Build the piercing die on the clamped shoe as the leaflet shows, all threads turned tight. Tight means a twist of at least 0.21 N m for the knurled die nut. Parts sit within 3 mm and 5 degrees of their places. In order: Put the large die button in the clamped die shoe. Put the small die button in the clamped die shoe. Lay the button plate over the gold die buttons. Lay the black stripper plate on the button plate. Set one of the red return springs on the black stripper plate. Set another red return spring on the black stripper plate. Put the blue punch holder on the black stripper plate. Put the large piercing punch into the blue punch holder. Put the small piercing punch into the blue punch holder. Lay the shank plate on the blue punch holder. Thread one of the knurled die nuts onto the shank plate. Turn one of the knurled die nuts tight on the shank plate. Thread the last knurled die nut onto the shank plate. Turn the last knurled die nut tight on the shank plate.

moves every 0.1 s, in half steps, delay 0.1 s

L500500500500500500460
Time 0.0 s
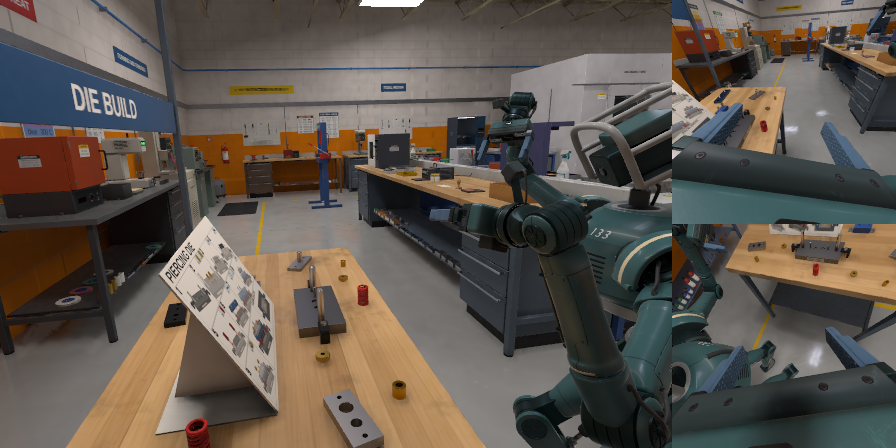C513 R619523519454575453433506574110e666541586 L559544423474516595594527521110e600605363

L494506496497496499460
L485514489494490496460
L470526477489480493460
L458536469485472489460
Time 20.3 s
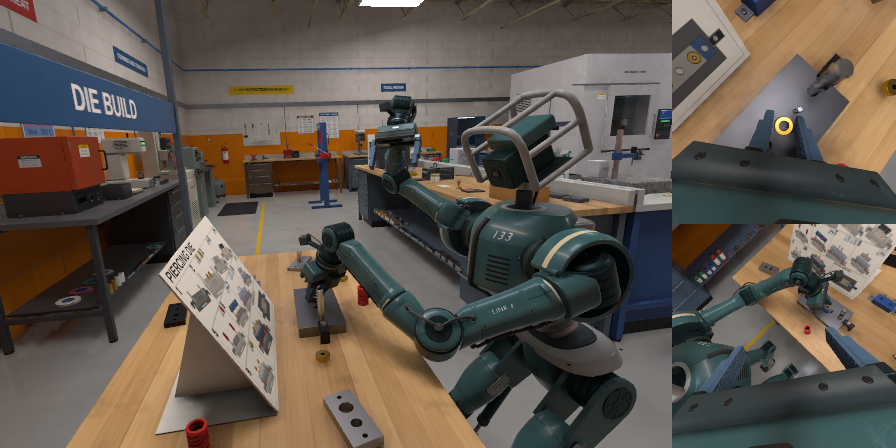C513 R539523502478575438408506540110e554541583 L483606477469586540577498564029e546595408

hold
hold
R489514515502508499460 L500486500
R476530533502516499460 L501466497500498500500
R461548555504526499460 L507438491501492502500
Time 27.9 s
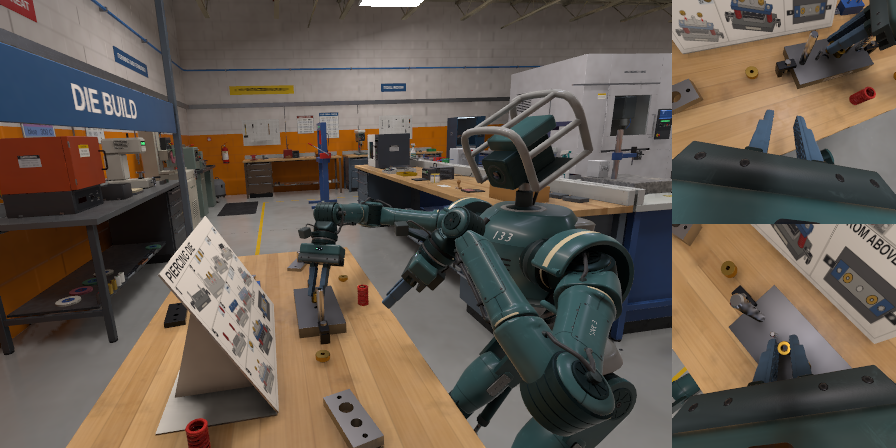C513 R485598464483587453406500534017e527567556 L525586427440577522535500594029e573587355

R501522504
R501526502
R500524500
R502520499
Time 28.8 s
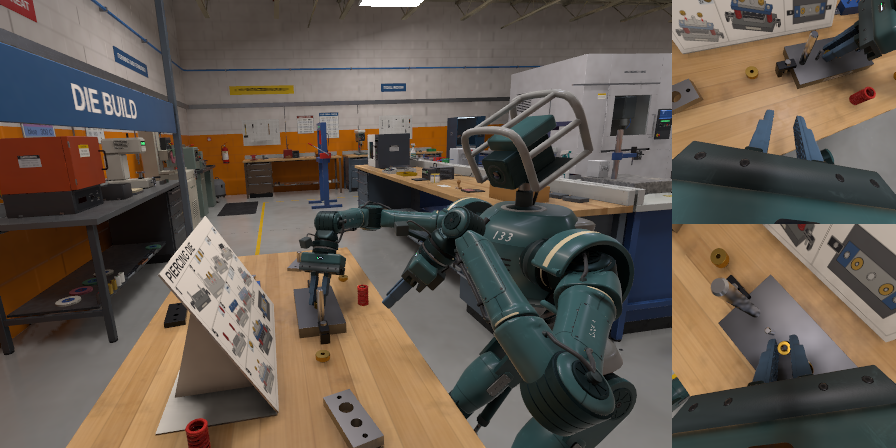C513 R485605465483587454406500534017e528569557 L525586427440577522535500594029e573587355

hold
hold
hold
hold
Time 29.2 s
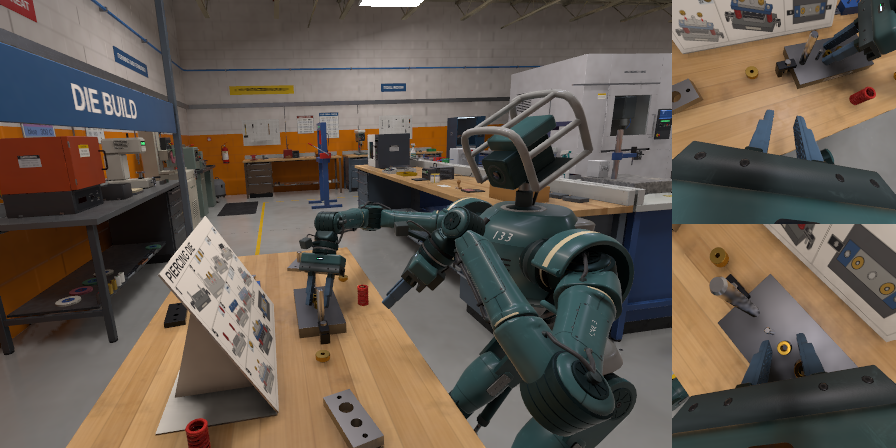C513 R485605465483587454406500534040e528570557 L525586427440577522535500594029e573587355

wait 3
R500486500500502500528
R502470499
R506442500502500499500
R513422501504500499500
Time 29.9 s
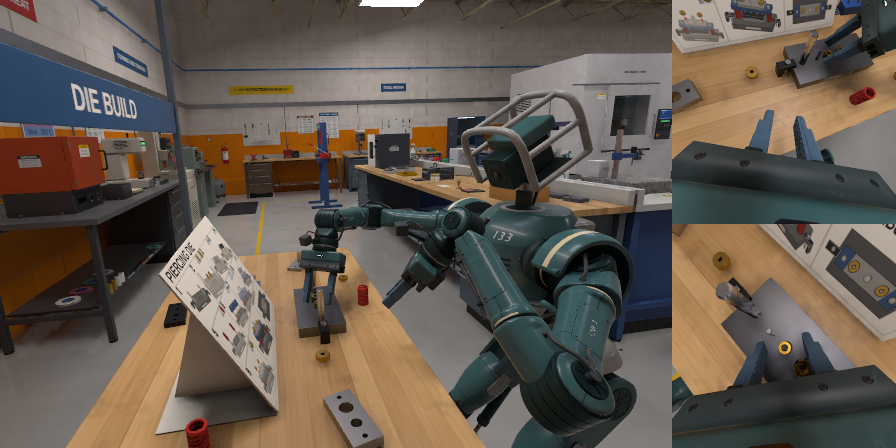C513 R485601465483587454406500535058e528567556 L525586427440577522535500594029e573587355

R518408502
R522404502502502499500
R525404503504502499500
R527404503
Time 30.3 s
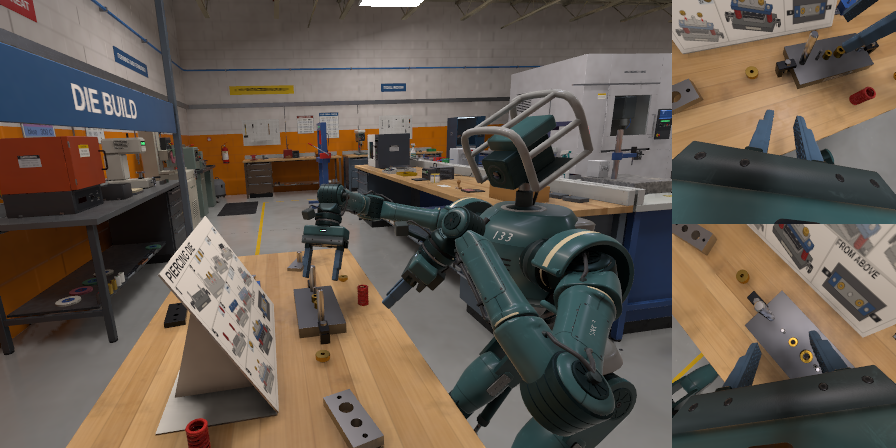C513 R489582465483588456407500536068e528557554 L525586428440577522535500594029e573587355

R527406503504500499500
R525410503
R522426500502500499500
R515446501502500499500
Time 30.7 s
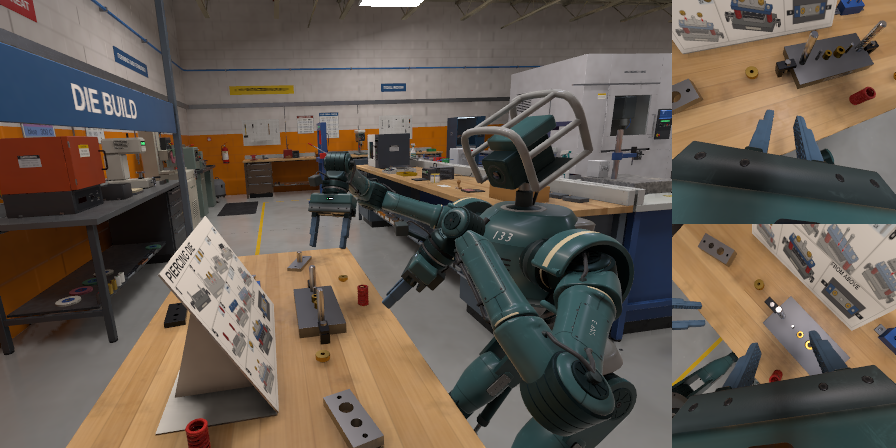C513 R495562466483589458407500536068e530547551 L525586427440577522535500594029e573587355

R507472502
hold
R500500500
hold
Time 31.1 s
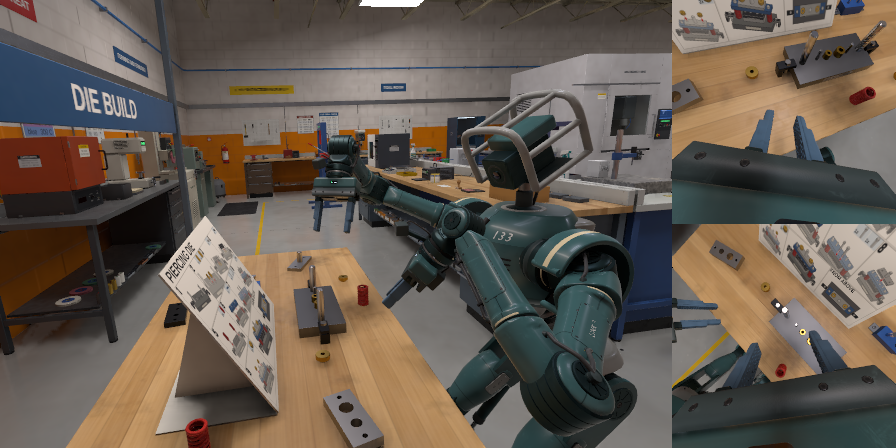C513 R496557466484589458407500536068e530545550 L525586427440577522535500594029e573587355

hold
B500498505
B502494515
B505489527
B507484538
B509480548
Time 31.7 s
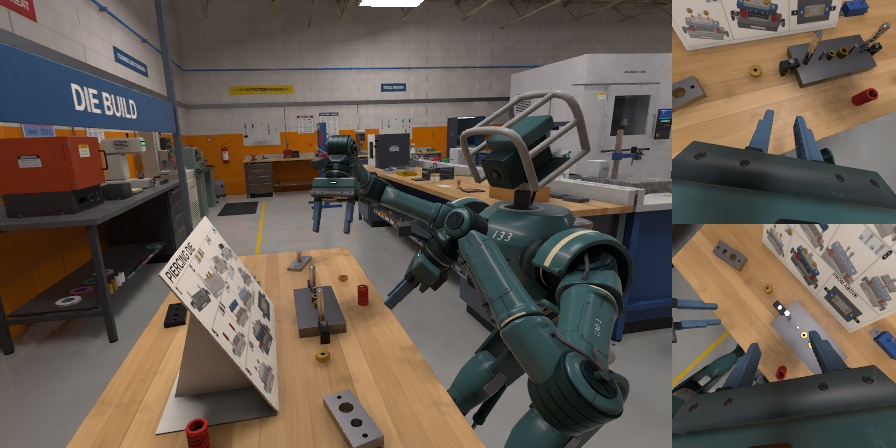C513 R495557462486589458405500531068e523545547 L526586425439577519530500595029e579587356

B510476558
B512473566
B513471571
B515469576
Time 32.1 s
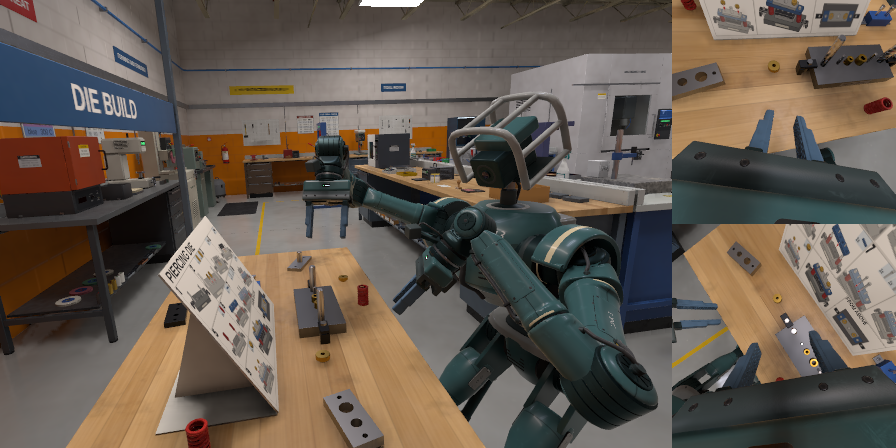C513 R493557449493590456401500514068e505545537 L529586418436577508513500599029e595587360

B516468580
B516467582
B516467582
B515468580
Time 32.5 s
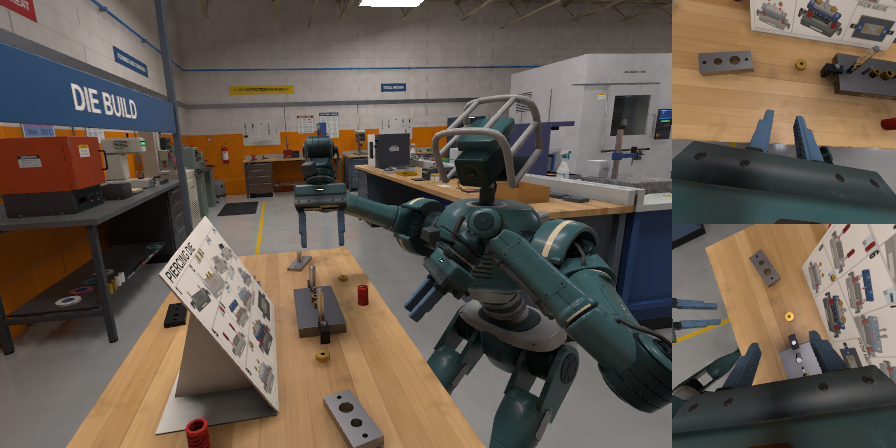C513 R493557432504590456400500491068e484545520 L535586410436577493490500599029e613587368

B515469577
B514471572
B513473566
B511476560
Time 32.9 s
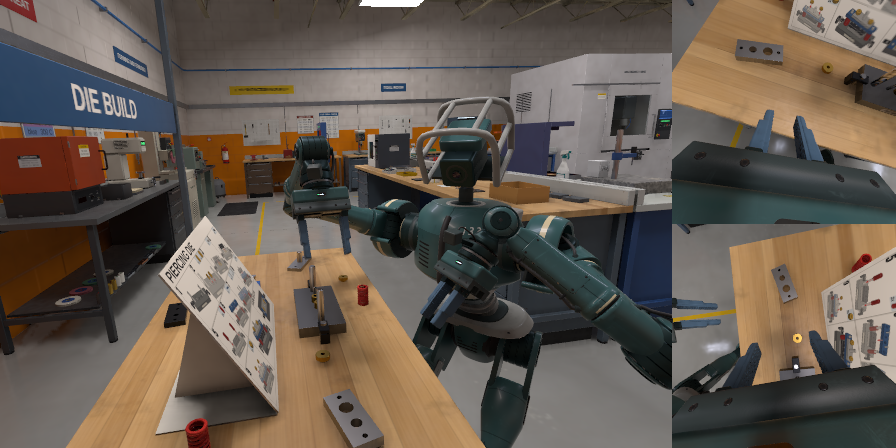C513 R497557416513590458405500469068e469545500 L543586404439577480468500595029e628587380

B509480550
B507484539
B505488529
B503492519
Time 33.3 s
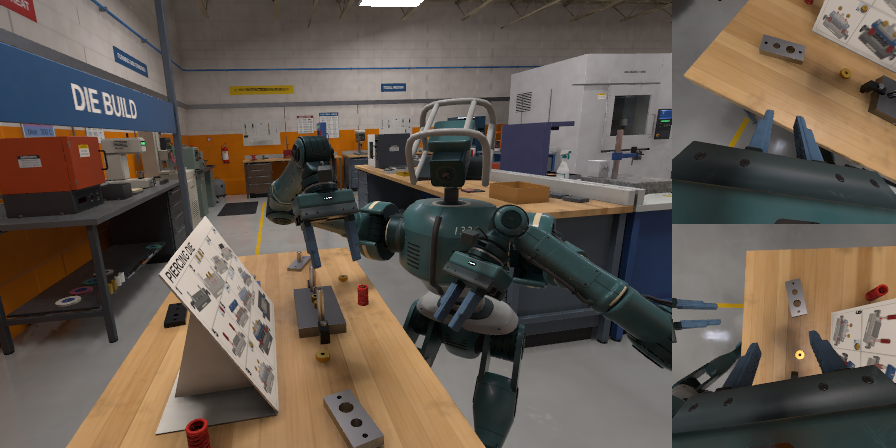C513 R501557406519590460410500457068e463545488 L548586401442577471456500590029e635587388

hold
hold
R501502497 B500500500
R501512485
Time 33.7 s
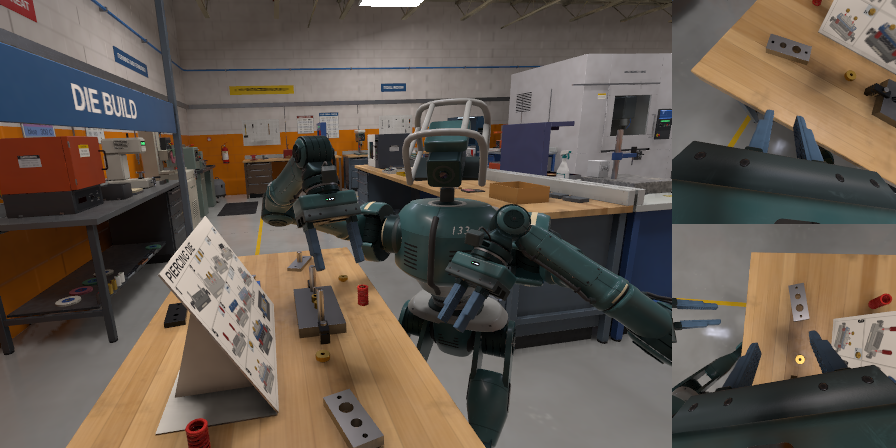C513 R502557405520589460411500455068e462545486 L549586400443577470454500589029e636587389

R501526468503502501500
R503542445505502502500
R505552430505502502500
R505560423505502502500
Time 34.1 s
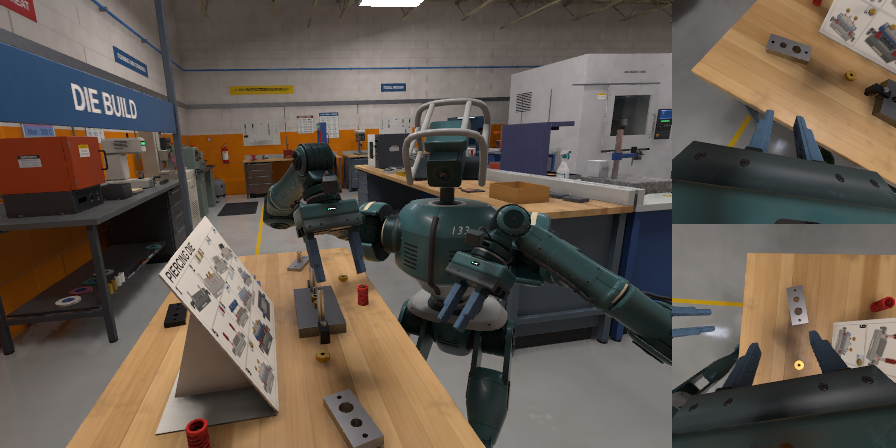C513 R502563397519591462411500455068e467548478 L549586400443577470453500588029e636587389

R504564426505502502500
R505568430503502503500
R504574437503504503500
R504580447503504501500
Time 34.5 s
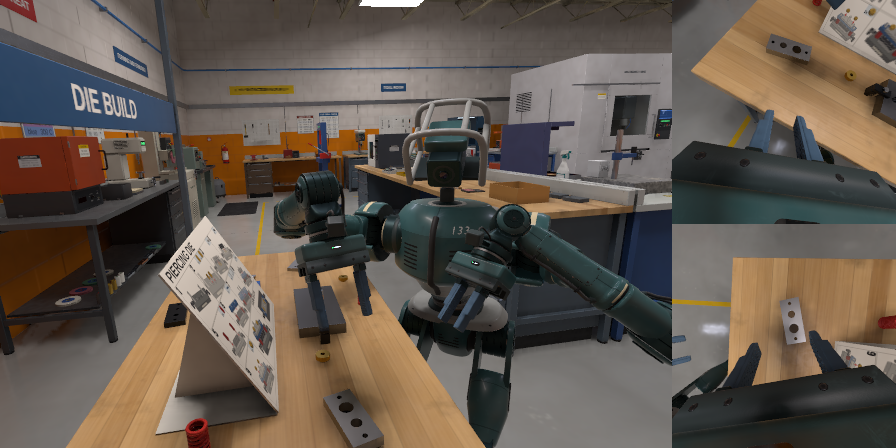C513 R503577381517592465410500457068e475553468 L549586400443577470453500588029e636587389

R502586459504502500500
R501590474505502502500
R501584485503502503500
R502564495
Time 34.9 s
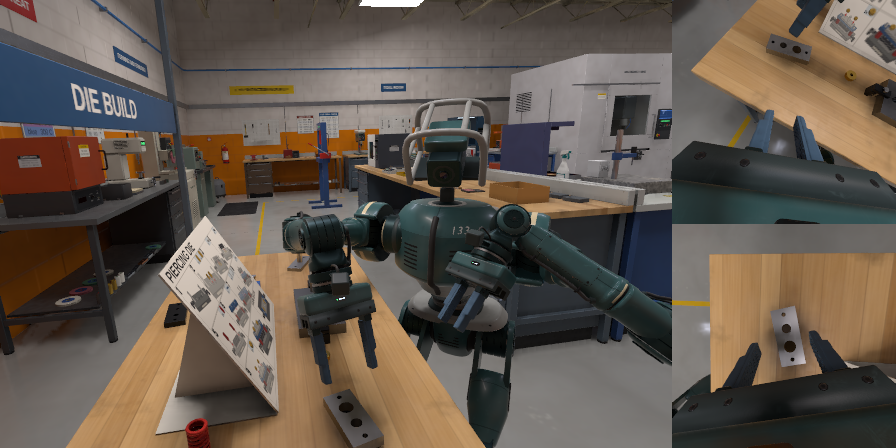C513 R504595374515594468409500458068e478561463 L549586400443577470453500588029e636587389

R500542500501502502500
R498518501
hold
hold
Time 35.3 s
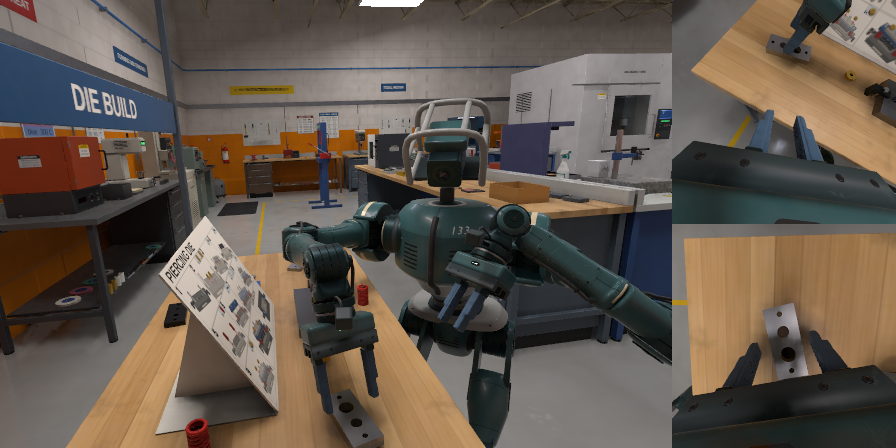C513 R504602373514594469409500459068e477564463 L549586400443577470453500588029e636587389

R501510502502500499500
R501522502
R501532502
R498534501
